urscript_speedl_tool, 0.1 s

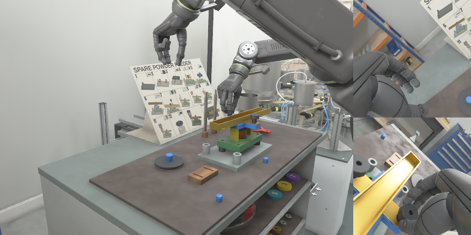R 176 254 934, -4 100 -5, -66 -6 -75, 18, tips 11 25 104, 21 54 105, 5 57 105, -9 36 47, -18 35 43. L -11 76 747, 0 100 0, 75 0 -66, 25, tips 13 -21 105, 20 -58 105, 5 -58 105, -8 -34 56, -18 -33 50. Base. Camera 397, 0 29 96, 100 0 0

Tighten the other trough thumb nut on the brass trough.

speedl(in_tool([-0.010, 0.009, 0.001, 0.01, -0.07, -0.41]), a=5) # right
rq_move(245) # right
set_thumb([0.000, 0.000, 0.000]) # right
set_index([0.000, 0.000, 0.000]) # right
set_middle([0.000, 0.000, 0.000]) # right
set_ring([0.000, 0.000, 0.000]) # right
set_little([0.000, 0.000, 0.000]) # right
speedl(in_tool([-0.001, -0.003, 0.002, 0.00, 0.00, 0.00]), a=5) # left
rq_move(176) # left
set_thumb([0.000, 0.000, 0.000]) # left
set_index([0.000, 0.000, 0.000]) # left
set_middle([0.000, 0.000, 0.000]) # left
set_ring([0.000, 0.000, 0.000]) # left
set_little([0.000, 0.000, 0.000]) # left
set_base([0.000, 0.000, 0.00])
